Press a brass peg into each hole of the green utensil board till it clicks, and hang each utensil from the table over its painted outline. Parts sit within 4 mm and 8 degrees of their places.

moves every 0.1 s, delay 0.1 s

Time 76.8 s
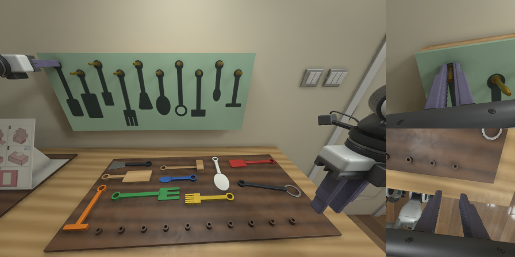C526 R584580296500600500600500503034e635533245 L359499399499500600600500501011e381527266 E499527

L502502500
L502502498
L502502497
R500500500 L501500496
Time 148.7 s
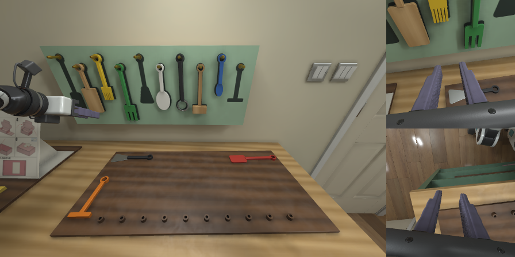C528 R601579269500600500404500527034e636534206 L404553362502559581600500498034e366542249 E516529

L502532476482500500500e500501506
L501532475482500500500e500499506
L501532475481499500500e501498507
L501532476481499500500e502498509
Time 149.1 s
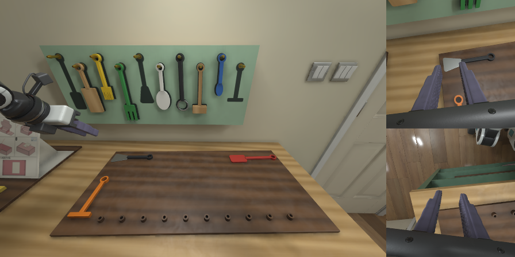C528 R601579269500600500404500528034e636534206 L405565352502577564600499498034e366542251 E516529

L502532476481500500500e502499509
L501532475481500500500
L501531475482500500500
L502531476482499500500
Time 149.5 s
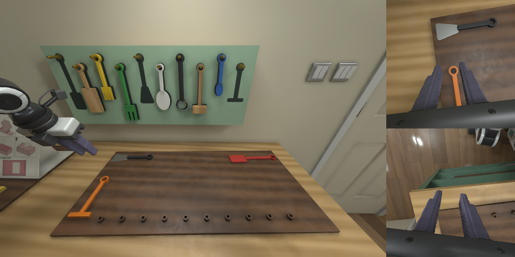C528 R601579269500600500404500527034e636534206 L405579341501592539600499499034e367541254 E516529

L502531477482499500500
L501532477482500501500
L501534478484500501500
L501534480487500500500
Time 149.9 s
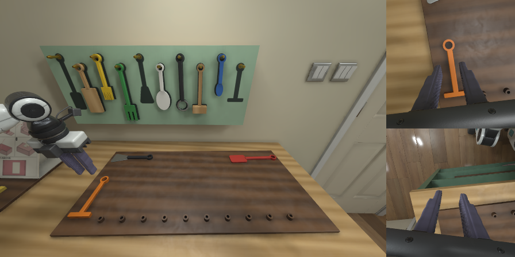C528 R601579269500600500404500528034e635534206 L406595329500600510600500500034e368541260 E516529

L500526488492500500500
L500516495
L501507499
hold
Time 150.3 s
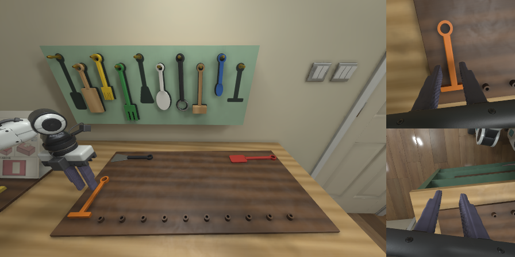C528 R601579269500600500404500527034e636534206 L406605325500600500600500500034e369542260 E516529

hold
L499509500500499500500
L499518499
L500522500
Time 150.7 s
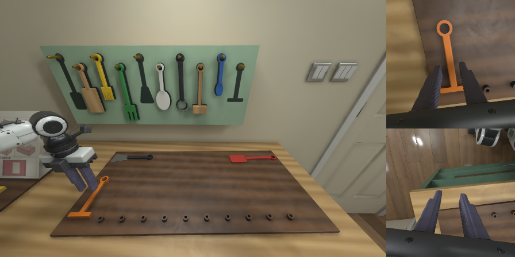C528 R601579269500600500404500527034e635534206 L406607325500600500600500501034e368542260 E516529

L500522500
L500517500
L500511500500500500466
L500506500
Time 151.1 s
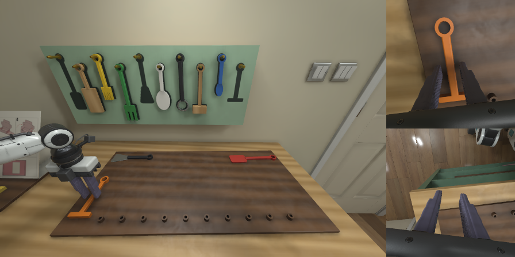C528 R601579269500600500404500527034e636534206 L406616325500600500600500501034e369542260 E516529

L500503500
hold
hold
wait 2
L501489500
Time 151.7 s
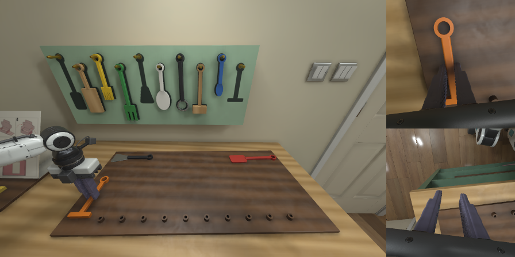C528 R601579269500600500404500527034e635534206 L406617325500600500600500501015e369542260 E516529

L502477500
L509468503501500500500
L519464506503500500500
L531464510506500500500
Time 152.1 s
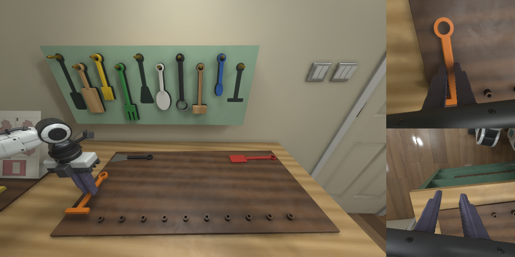C528 R601579269500600500404500528034e636534206 L409607326500600501600500501015e369542262 E516529

L539467514510500500500
L543470516513500500500
Re499500500 L545472516515501499500e509494520
L547473517516501499500
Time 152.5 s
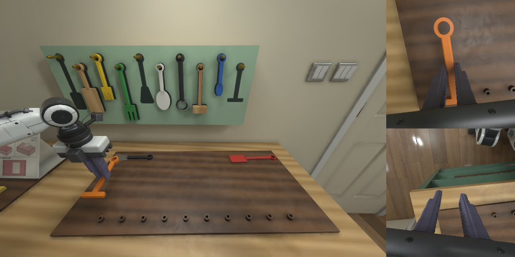C528 R601579269500600500404500527034e635534206 L426592331500598518600500501015e373540271 E516529

L547473517516500499500
L547475517515500499500
L547474518516501499500
L548475518516501500500
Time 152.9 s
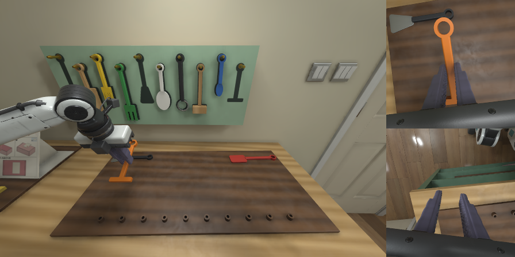C528 R601579269500600500404500527034e636534206 L447581339500591541600499500015e382537285 E516529

L548475517516501500500e530489533
L548475517516501499500e532487530
L547475518516501499500
L547475518516500500500
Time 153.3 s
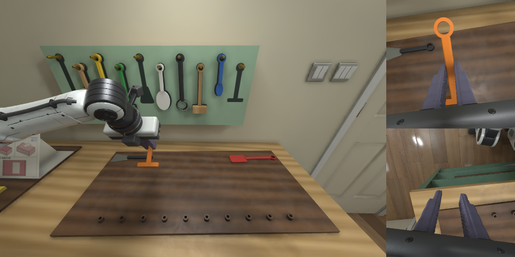C528 R601579269500600500404500527034e635534206 L466571346501580559600499499015e393533296 E516529

L548475517516500500500
L548476517516501500500
L548476517516501500500e544488517
L548475518517501499500e545488513
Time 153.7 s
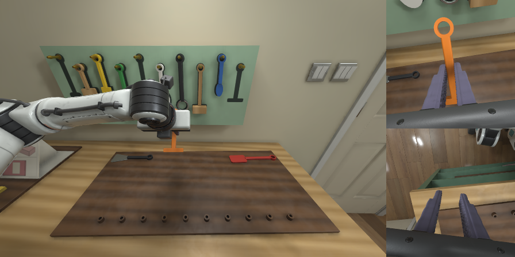C528 R601579269500600500404500527034e636534206 L490559354501562579600499499015e418527309 E516529

L548475517517501499500e545491510
L548475517516501500500e546492507
L548475518516501500500e547491503
L547475519516501500500
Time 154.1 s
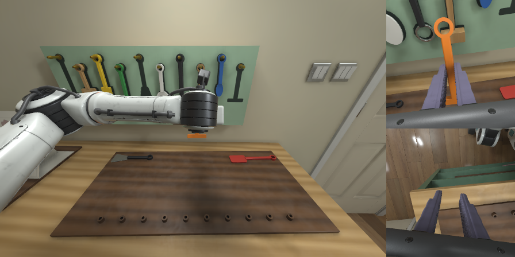C528 R601579269501600500404501527034e636535206 L512547362502540592600499498015e439523312 E516529

L547476519516501500500
L547476519516500500500
L547476520516501500500e544498493
L546477522515501500500e542499490
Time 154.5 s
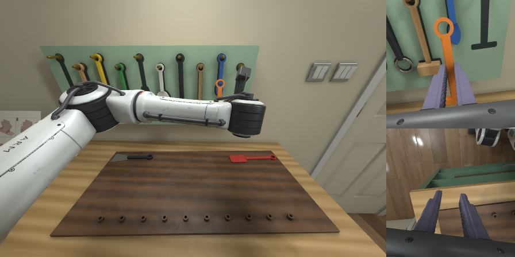C528 R601579269500600500404500527034e636534206 L530538369502520598600500498015e455522311 E516529

L543478523512501500500e541502488
L536483524508501500500e536504488
L527487524505501500500
L515493518
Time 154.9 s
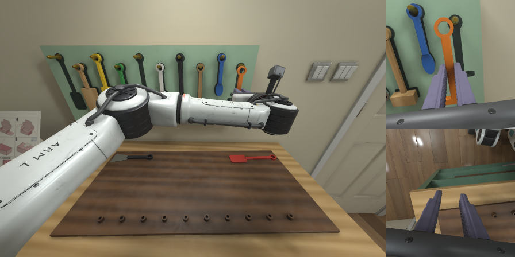C528 R601579269500600500404500527034e635534206 L549528378502502600600500498015e473522305 E516529

L505499511
L500501506
hold
hold
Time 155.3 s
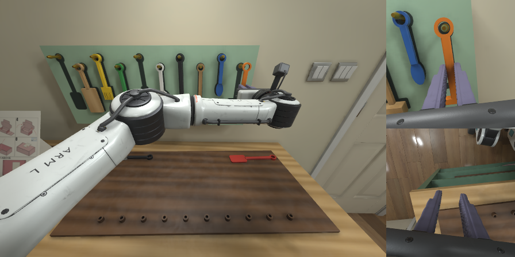C528 R601579269500600500404500527034e636534206 L554526384503500600600500497015e478524304 E516529

hold
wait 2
L499500511
L499500523501500500500
L500500526
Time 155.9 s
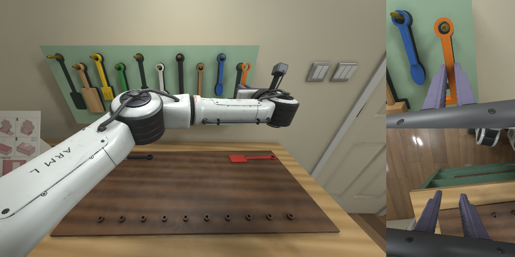C528 R601579269500600500404500528034e636534207 L553526387502500600600500498015e479525304 E516529

L500501523
L501503516
L501504510
hold
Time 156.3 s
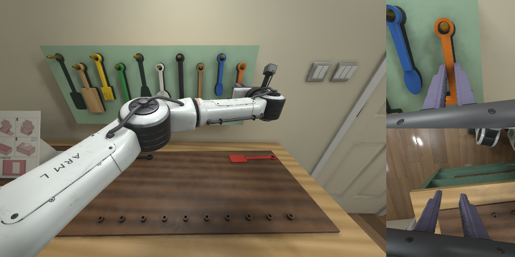C528 R601579269500600500404500528034e636534206 L554527396503499600600500497015e481528303 E516529

L500501501
hold
hold
L500500500500500500519
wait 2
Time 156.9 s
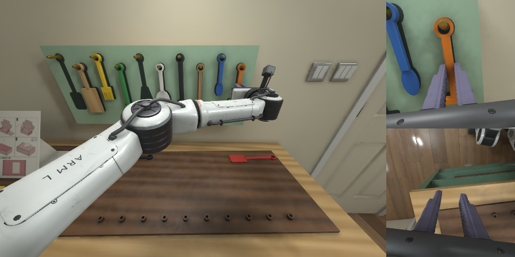C528 R601579269500600500404500527034e636534206 L554528397503499600600500497015e481528303 E516529

hold
hold
hold
L500500493
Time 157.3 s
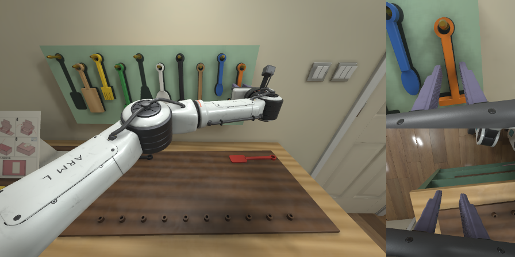C528 R601579269500600500404500527034e636534206 L554528397503499600600500497034e481528303 E516529

L499500480e493491503
L489506474498499502500
L470515475495498506500
L454525483490498512500
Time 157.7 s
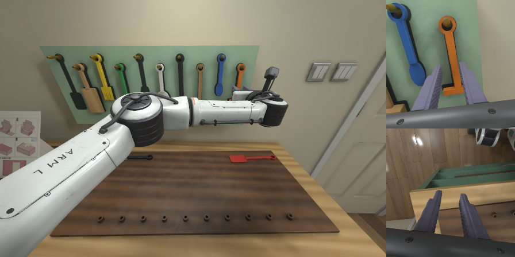C528 R601579269500600500404500528034e635535207 L548531387502502600600504498034e472525306 E516529

L447530491484498519500e455488512
L446532496480498523500e458487507
L446533497478499524500e461490505
L445533498477501524500e461492503
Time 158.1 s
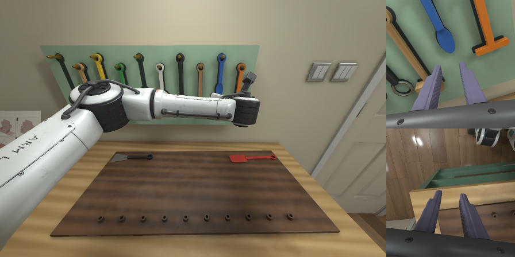C528 R601579269500600500404500527034e635535206 L527543384497525597595530496034e457521310 E516529

L445533498476503524500e462494501
L445533498476505523500e463496499
L446532498476506521500
L447532498475508520500
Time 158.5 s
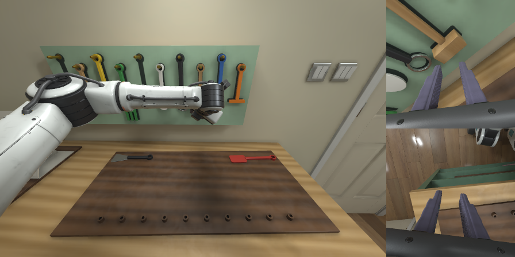C528 R601579269500600500404500527034e636535206 L500559383487557581575559471034e436519311 E516529

L447531498475510519500
L447531497475512518500
L447532497474513516500e476505496
L448532498474514514500e480505496
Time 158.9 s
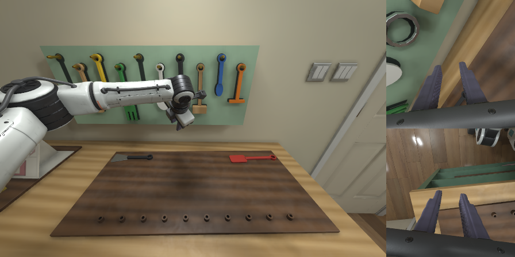C528 R601579269500600500404500527034e636535206 L477573382481580557551558436034e423521309 E516529

L449530497474515513500
L449531496474516511500
L449532497474517509500
L449531497474517507500
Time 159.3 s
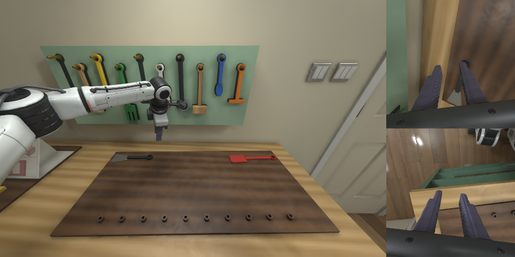C528 R601579269500600500404500527034e635535206 L457585381477592531527537411034e418524308 E516529

L451532497474518505500
L455531498479515504500
L462529499487510502500
L473523500493505501500
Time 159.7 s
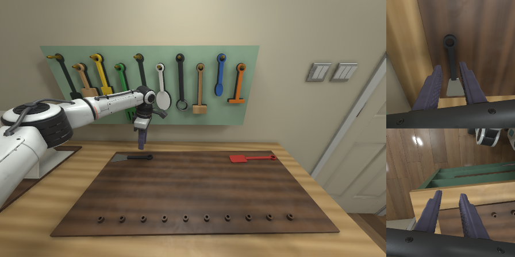C528 R601579269500600500404500527034e635535206 L434601380475597501502502400034e420534310 E516529

L486514501
L496507501
L499502500
hold
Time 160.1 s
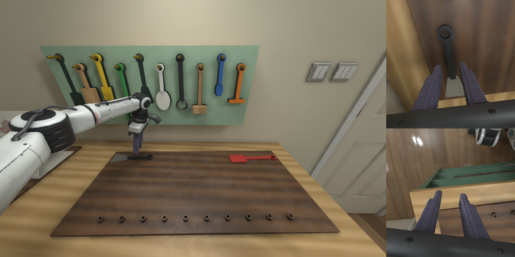C528 R601579269500600500404500528034e635535206 L431605380474597500501500400034e420536311 E516529

hold
hold
L497508501
L493518501e499506501
L492523501e499506500
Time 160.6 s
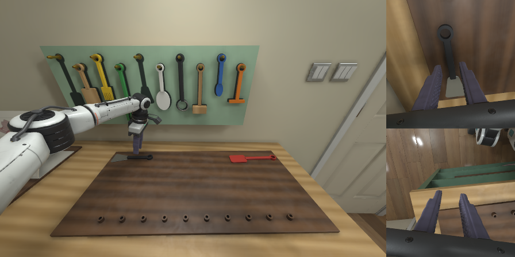C528 R601579269500600500404500527034e635535207 L430606380474597500501500400034e419537311 E516529

L494521501
L496516500
L497511500500500500466
L499506500
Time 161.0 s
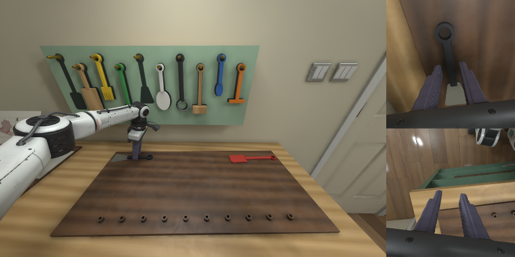C528 R601579269500600500404500527034e635535206 L427615380474597500501500400034e419540311 E516529

L500503500
hold
hold
hold
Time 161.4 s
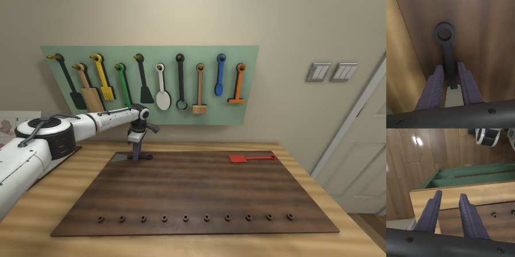C528 R601579269500600500404500528034e636535206 L427617380474597500501500400017e419541311 E516529

hold
hold
hold
L500489500
L500477500501499500500
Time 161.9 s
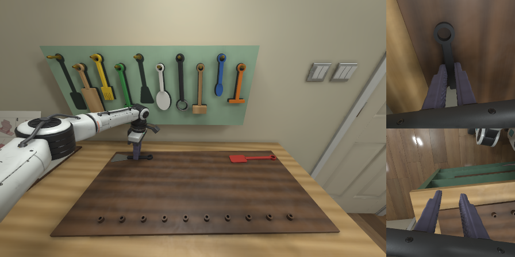C528 R601579269500600500404500527034e636534206 L427617380474597500501500400015e419541311 E516529

L501466500503497500500
L502461499507495499500
L504458500515489498500
L506457500521483496500e465480480
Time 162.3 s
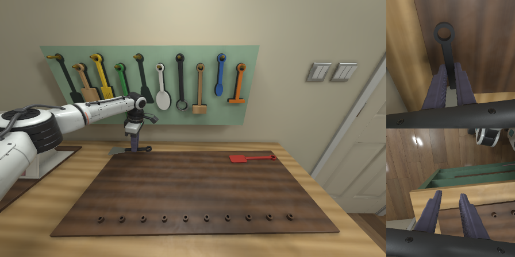C528 R601579269500600500404500527034e635534206 L428599380475596510510513401015e410532307 E516529

L507457499523481493500e467482479
L508459499523481492500
L509460499523482490500
L509458499523483488500
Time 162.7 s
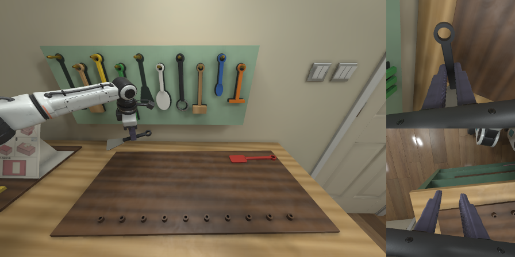C528 R601579269500600500404500528034e636535206 L431583380479591535537540416015e399527300 E516529

L509458499522483487500
L509458499522483486500
L510458499522484484500
L510457498522486482500e486498485
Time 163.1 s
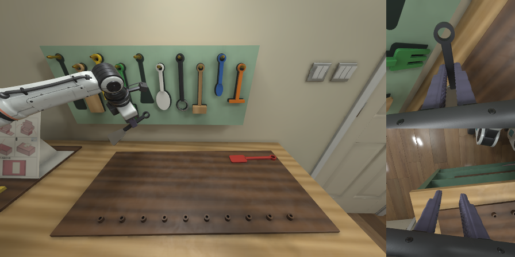C528 R601579269500600500404500528034e635534206 L435564380485578560565554446015e390526292 E516529

L509457499521488481500
L509457499520488480500
L510457500520489478500
L511456500520491478500
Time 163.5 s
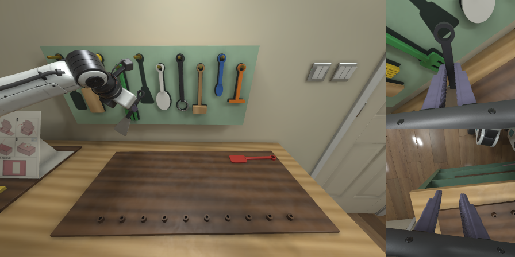C528 R601579269500600500404500527034e636535206 L439545379492559580587543477015e385527286 E516529

L511456502519493477500
L511456504519494476500
L510458509516496479500e499497498
L509462513513498483500
